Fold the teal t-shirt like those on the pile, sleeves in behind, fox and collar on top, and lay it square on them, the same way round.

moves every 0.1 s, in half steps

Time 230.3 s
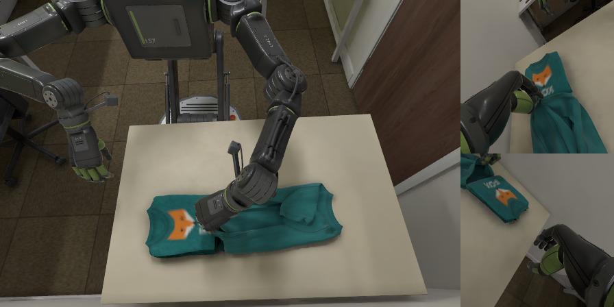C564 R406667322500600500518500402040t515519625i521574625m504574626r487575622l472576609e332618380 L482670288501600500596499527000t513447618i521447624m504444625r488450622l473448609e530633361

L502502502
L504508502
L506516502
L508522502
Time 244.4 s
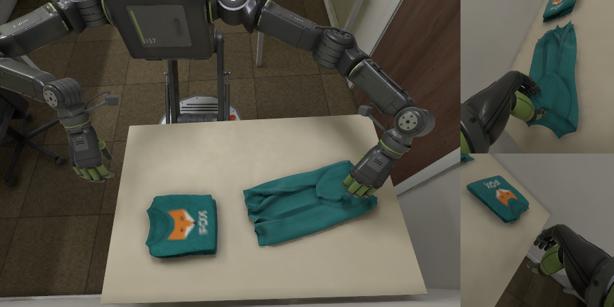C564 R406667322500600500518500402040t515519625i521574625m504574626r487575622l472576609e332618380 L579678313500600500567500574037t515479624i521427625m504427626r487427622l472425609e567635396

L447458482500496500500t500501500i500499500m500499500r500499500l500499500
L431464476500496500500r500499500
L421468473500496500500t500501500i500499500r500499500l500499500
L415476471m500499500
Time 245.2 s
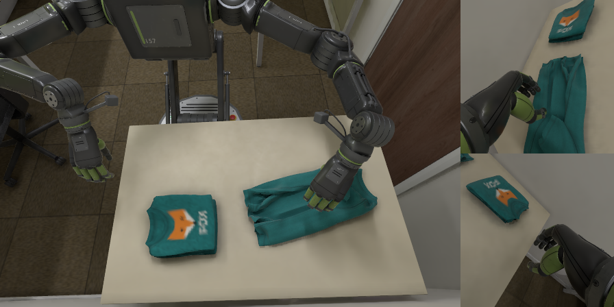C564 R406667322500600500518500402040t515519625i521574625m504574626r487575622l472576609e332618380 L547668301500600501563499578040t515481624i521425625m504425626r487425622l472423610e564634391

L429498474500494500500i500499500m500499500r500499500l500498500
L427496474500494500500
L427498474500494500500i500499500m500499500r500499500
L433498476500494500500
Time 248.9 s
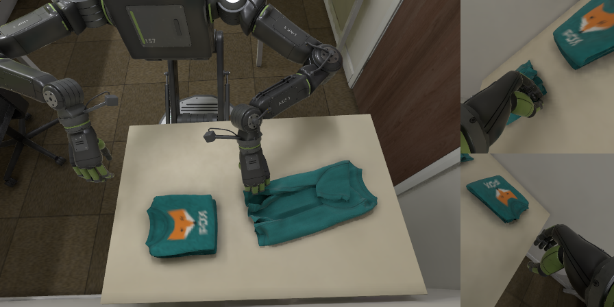C564 R406667322500600500518500402040t515519625i521574625m504574626r487575622l472576609e332618380 L505688314500600500482500598002t516460622i521444624m504442625r487439622l472437610e561644389

L505502470e490496486
L507498466
L505498464
L507498462
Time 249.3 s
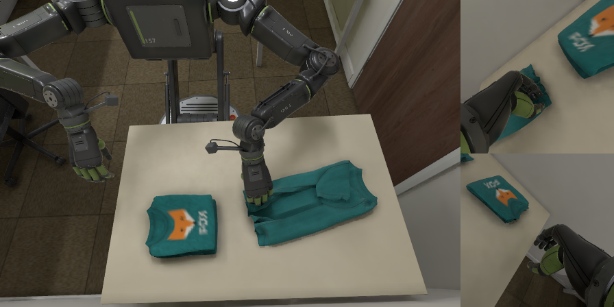C564 R406667322500600500518500402040t515519625i521574625m504574626r487575622l472576609e332618380 L507689306500600500482500598012t515467624i521440625m504440625r487439622l472437610e558644385

L507498460
L507498460
L507498464
L507498466
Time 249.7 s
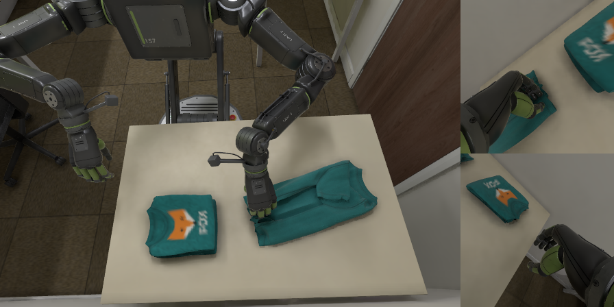C564 R406667322500600500518500402040t515519625i521574625m504574626r487575622l472576609e332618380 L509689297500600500482500598012t515467624i521440625m504440625r487439622l472437610e555644381

L507498470
L507496476t500501500i500499500m500498500r500499500l500499500
L505490482498506500500
L504482486498510500500t500502500i500498500m500497500r500498500l500498500
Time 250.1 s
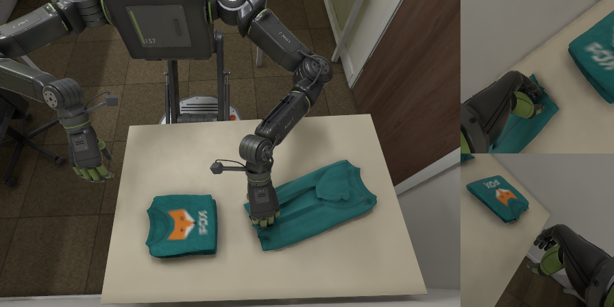C564 R406667322500600500518500402040t515519625i521574625m504574626r487575622l472576609e332618380 L510688292500600500485500599014t515468624i521439625m504438625r487438622l472436610e552644379

L508466490500514500500
L510452492500516500500t500503500i500497500m500498500r500498500l500498500
L510446494500514500500
L508450498500512500500m500499500r500498500
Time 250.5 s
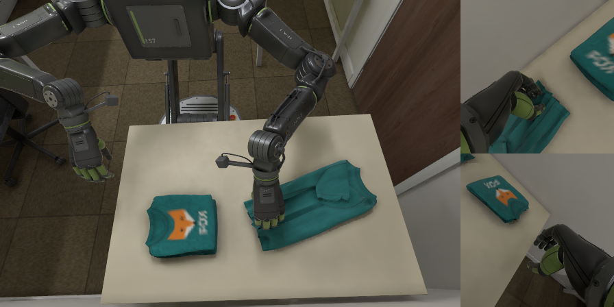C564 R406667322500600500518500402040t515519625i521574625m504574626r487575622l472576609e332618380 L512678290500600500496500600019t515470624i521436625m504436625r487436622l472434610e553640379

L506460500500510500500r500499500l500499500
L502476502
L500488502500502500500
hold
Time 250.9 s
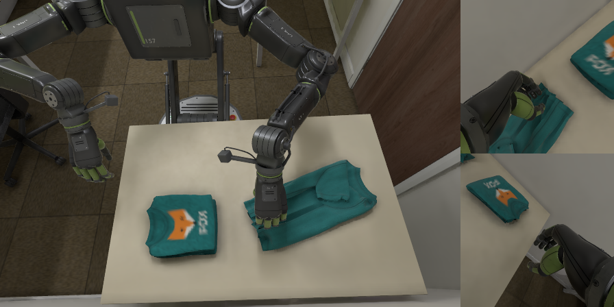C564 R406667322500600500518500402040t515519625i521574625m504574626r487575622l472576609e332618380 L513674290500600500499500600020t515471624i521436625m504436625r487435622l472433610e554638379

hold
hold
L500498502 B500506501
B500516502
B500526502
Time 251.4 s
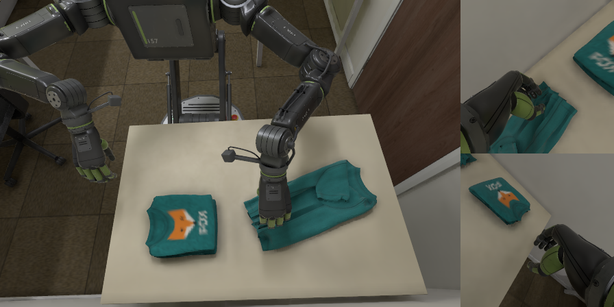C564 R410667322501600500518500402040t515519625i521574625m504574626r487575622l472576609e335618380 L517673290500600500499500600020t515471624i521436625m504436625r487435622l472433610e557638379

B500536504
B499546505
B499553506
B500557506
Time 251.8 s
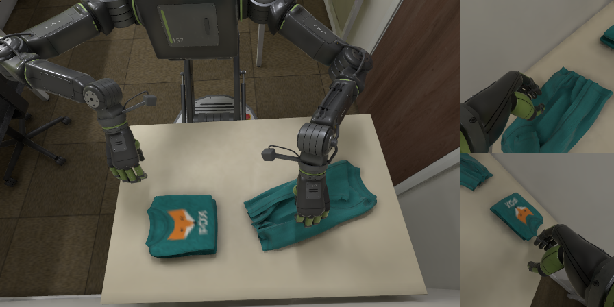C564 R434667321500600500520500402040t515519625i521574625m504574626r487575622l472576609e355618378 L542674291500600500497500600020t515471624i521436625m504436625r487435622l472433610e577638380

B500560506
B499561506
B499561507
B500558507
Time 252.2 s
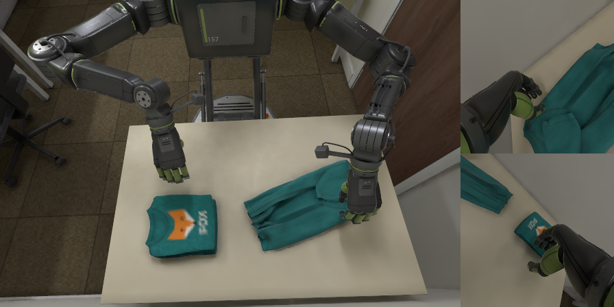C564 R463667320500600500522500402040t515519625i521574625m504574626r487575622l472576609e383618376 L572674293500600500495500600020t515471624i521436625m504436625r487435622l472433610e605638383

B500554506
B499547505
B499538504
B500529503
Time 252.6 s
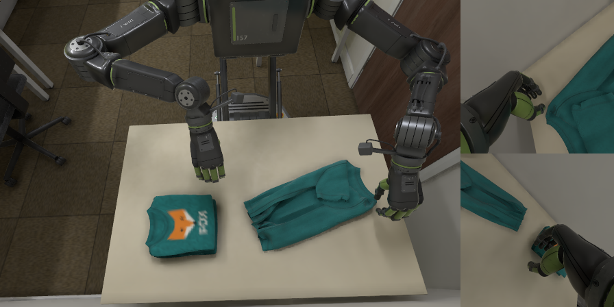C564 R485667321500600500523500403040t515519625i521574625m504574626r487575622l472576609e406618375 L594674295499600500494500600020t515471624i521436625m504436625r487435622l472433610e627638385

B500519502
hold
hold
hold
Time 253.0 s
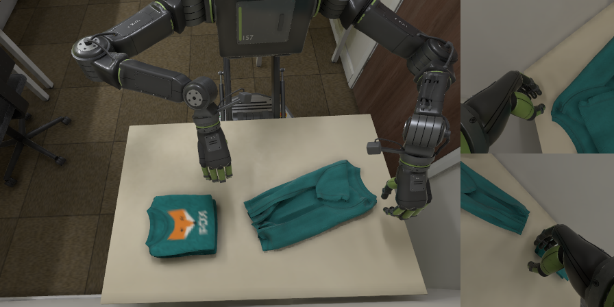C564 R487667320500600500524500403040t515519625i521574625m504574626r487575622l472576609e411618375 L596674295500600500494500600020t515471624i521436625m504436625r487435622l472433610e632638385

hold
hold
hold
hold
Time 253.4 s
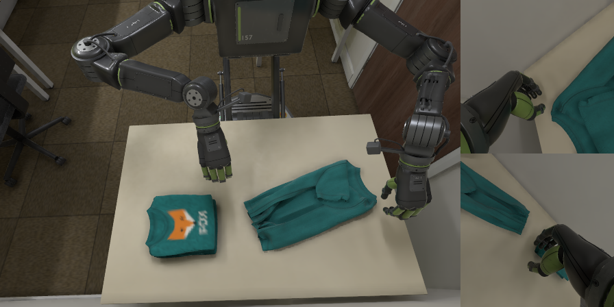C564 R488667320500600500524500403040t515519625i521574625m504574626r487575622l472576609e411618374 L597674295500600500494500600020t515471624i521436625m504436625r487435622l472433610e632638386

hold
L498498502500504500500i500499500
L496498504500510500500t500502500m500498500r500499500l500499500
L496498506498520500500
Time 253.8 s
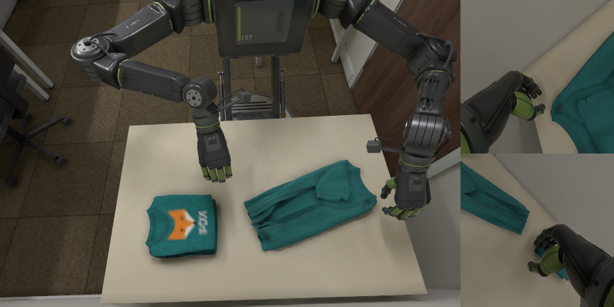C564 R488667320500600500524500403040t515519625i521574625m504574626r487575622l472576609e411618374 L596674295500600500499500600022t515471624i521435625m504435625r487435622l472433610e633638386

L494498506498528498500t500502500i500498500m500498500r500497500l500498500
L492500508498534498500r500498500
L490500508498536498500t501502500i500497500m500498500r500497500l500497500
L492500508500538498500
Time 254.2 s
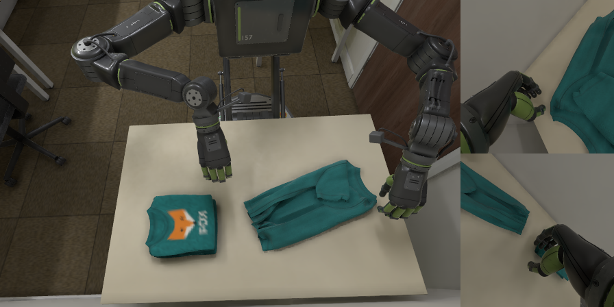C564 R488667320500600500524500403040t515519625i521574625m504574626r487575622l472576609e411618374 L595674296501600498525501597026t515473624i521432625m504433625r487432622l472430610e634639388

L492500508500538500500t500503500i500498500m500497500r500498500l500497500
L490502508498538500500
L490502510498538498500t500503500i500498500m500497500r500498500l500498500
L490500510498538498500
